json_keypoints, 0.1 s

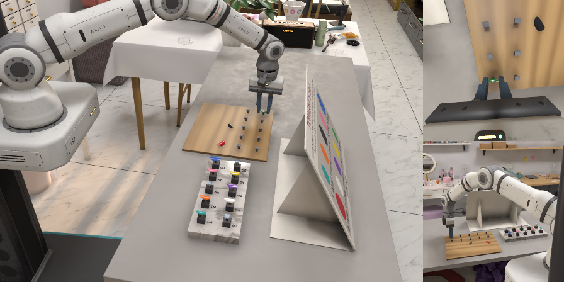R 694 321 31, 0 0 -100, -99 14 0, 23. Base. Camera 606 -848 699, -6 82 -57, 100 9 1
{"arm": {"points": [694.2, 321.3, 150.8, 715.4, 318.5, 30.8, 673.3, 324.4, 30.8]}, "base": [0.0, 0.0, 0.000]}

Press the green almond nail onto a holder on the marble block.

{"arm": {"points": [694.5, 321.3, 155.5, 710.8, 319.3, 35.5, 678.3, 323.7, 35.4]}, "base": [-0.1, 0.0, 0.000]}
